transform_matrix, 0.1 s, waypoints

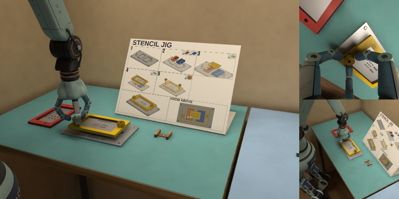R 255 214 38, 0 1 -100, 89 -46 0, 30, tips 0 -23 132, 20 12 133, -20 12 133. Base. Camera 187 -675 457, 33 87 -38, 93 -36 -2
matrix: 0.456 0.890 -0.002 0.255 0.890 -0.456 0.005 0.214 0.004 -0.004 -1.000 0.038; gripper: 0.030; thumb: 0.000 -0.023 0.132; index: 0.020 0.012 0.133; middle: -0.020 0.012 0.133
base: 0.000 0.000 0.000

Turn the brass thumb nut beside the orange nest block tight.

matrix: -0.272 0.962 0.003 0.255 0.962 0.272 0.008 0.214 0.007 0.005 -1.000 0.037; thumb: 0.000 -0.024 0.132; index: 0.020 0.013 0.133; middle: -0.020 0.012 0.132
